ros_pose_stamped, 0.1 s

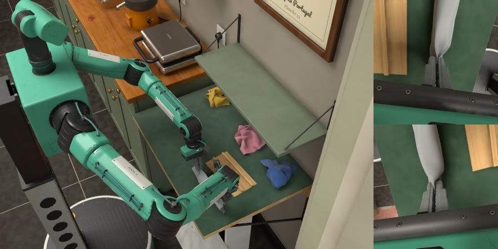R 501 -422 64, -1 26 -97, 100 0 -1, 3. L 502 -247 68, 0 -26 -97, -100 0 0, 3. Base. Camera 25 -1251 1504, 28 63 -72, 89 -45 -5
right_pose: {position: {x: 0.5011, y: -0.4216, z: 0.0645}, orientation: {x: -0.701, y: -0.701, z: -0.089, w: 0.096}}
right_gripper: {position: 0.0032}
left_pose: {position: {x: 0.5019, y: -0.2472, z: 0.0684}, orientation: {x: 0.701, y: -0.701, z: 0.093, w: 0.093}}
left_gripper: {position: 0.0028}
base: {forward: 0.0000, left: 0.0000, turn_left: 0.000}

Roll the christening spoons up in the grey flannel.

right_pose: {position: {x: 0.4842, y: -0.4229, z: 0.0533}, orientation: {x: -0.701, y: -0.701, z: -0.088, w: 0.096}}
right_gripper: {position: 0.0000}
left_pose: {position: {x: 0.4850, y: -0.2485, z: 0.0573}, orientation: {x: 0.702, y: -0.700, z: 0.093, w: 0.093}}
left_gripper: {position: 0.0023}
